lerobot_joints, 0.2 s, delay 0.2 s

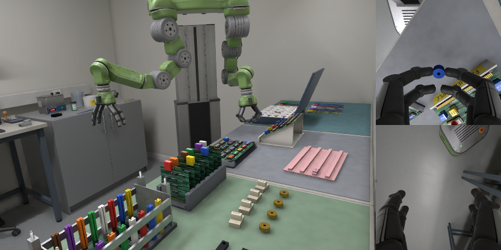R joints 65 -30 72 69 121 146 1, 226 -519 141, 0 0 -100, 57 82 0, 126, tips 18 -74 147, 18 74 147, -18 74 147, -18 -74 147. L joints -6 -49 20 131 138 115 54, 243 193 62, 14 4 -99, 5 100 5, 17, tips 18 17 130, 18 -16 131, -18 -12 130, -18 12 130. Torso joints 825. Base. Camera 1490 -388 425, -95 19 -26, 21 98 -6
{"right_j1.pos": 65.3, "right_j2.pos": -29.6, "right_j3.pos": 71.9, "right_j4.pos": 69.5, "right_j5.pos": 121.1, "right_j6.pos": 146.3, "right_j7.pos": 0.7, "right_grip.pos": 100, "right_thumb_x.pos": 18.4, "right_thumb_y.pos": -73.8, "right_thumb_z.pos": 146.7, "right_index_x.pos": 18.4, "right_index_y.pos": 73.7, "right_index_z.pos": 146.7, "right_middle_x.pos": -18.4, "right_middle_y.pos": 73.7, "right_middle_z.pos": 146.7, "right_ring_x.pos": -18.4, "right_ring_y.pos": -73.7, "right_ring_z.pos": 146.7, "left_j1.pos": -6.4, "left_j2.pos": -48.9, "left_j3.pos": 19.8, "left_j4.pos": 130.8, "left_j5.pos": 138.4, "left_j6.pos": 115.5, "left_j7.pos": 54.4, "left_grip.pos": 13, "left_thumb_x.pos": 18.5, "left_thumb_y.pos": 17.1, "left_thumb_z.pos": 130.3, "left_index_x.pos": 18.4, "left_index_y.pos": -15.9, "left_index_z.pos": 131.0, "left_middle_x.pos": -18.4, "left_middle_y.pos": -12.0, "left_middle_z.pos": 129.7, "left_ring_x.pos": -18.4, "left_ring_y.pos": 12.1, "left_ring_z.pos": 129.8, "t1.pos": 824.5, "forward.pos": 0.0, "left.pos": 0.0, "turn_left.pos": 0.0}

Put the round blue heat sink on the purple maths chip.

{"right_j1.pos": 65.3, "right_j2.pos": -29.6, "right_j3.pos": 71.9, "right_j4.pos": 69.5, "right_j5.pos": 121.1, "right_j6.pos": 146.3, "right_j7.pos": 0.7, "right_grip.pos": 100, "right_thumb_x.pos": 18.4, "right_thumb_y.pos": -73.8, "right_thumb_z.pos": 146.7, "right_index_x.pos": 18.4, "right_index_y.pos": 73.6, "right_index_z.pos": 146.7, "right_middle_x.pos": -18.4, "right_middle_y.pos": 73.6, "right_middle_z.pos": 146.7, "right_ring_x.pos": -18.4, "right_ring_y.pos": -73.6, "right_ring_z.pos": 146.7, "left_j1.pos": -20.1, "left_j2.pos": -41.6, "left_j3.pos": 32.8, "left_j4.pos": 116.0, "left_j5.pos": 127.7, "left_j6.pos": 132.2, "left_j7.pos": 12.0, "left_grip.pos": 11, "left_thumb_x.pos": 18.5, "left_thumb_y.pos": 15.9, "left_thumb_z.pos": 129.5, "left_index_x.pos": 18.4, "left_index_y.pos": -13.4, "left_index_z.pos": 130.1, "left_middle_x.pos": -18.4, "left_middle_y.pos": -12.1, "left_middle_z.pos": 130.2, "left_ring_x.pos": -18.4, "left_ring_y.pos": 12.4, "left_ring_z.pos": 130.0, "t1.pos": 824.5, "forward.pos": -0.1, "left.pos": 0.0, "turn_left.pos": 0.0}
